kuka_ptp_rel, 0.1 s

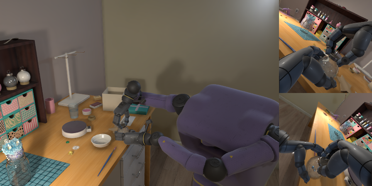R joints 80 78 -23 129 79 -94 42, 530 -367 107, 0 0 -100, 100 2 0, 24, tips 17 16 105, 26 56 107, 7 56 107. L joints 98 -21 -85 72 17 -29 137, 524 -365 60, -24 -93 -26, -97 25 0, 61, tips 16 -1 106, 26 -78 106, 7 -78 106. Torso joints 57. Camera 1178 470 682, -63 -69 -36, -74 67 0

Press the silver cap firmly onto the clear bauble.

R: GRIP(9.4)
L: GRIP(76.7)
L: SET_thumb({thumb_x 0.8, thumb_y 5.8, thumb_z -1.0})
L: SET_index({index_x 0.0, index_y -8.8, index_z 0.0})
L: SET_middle({middle_x 0.0, middle_y -7.8, middle_z 0.0})
